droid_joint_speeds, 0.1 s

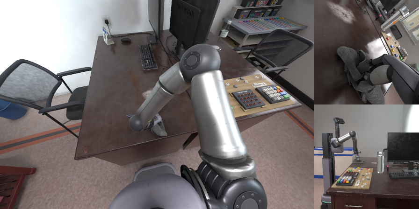R joints 123 5 42 125 87 73 -12, 373 -59 13, 1 0 -100, 51 -86 0, 0, tips 15 40 101, 20 48 105, 3 44 104, -10 42 103. Torso joints 671. Base. Camera 120 -16 573, 56 -13 -82, -22 -97 0

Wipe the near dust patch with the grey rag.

[0.18, 0.40, -0.45, 0.11, -0.36, -0.21, -0.24, 1.00, 0.000, 0.000, 0.000, 0.000, 0.000, 0.000, 0.000, 0.000, 0.000, 0.000, 0.000, 0.000, 0.000, 0.000, 0.000, 0.00]
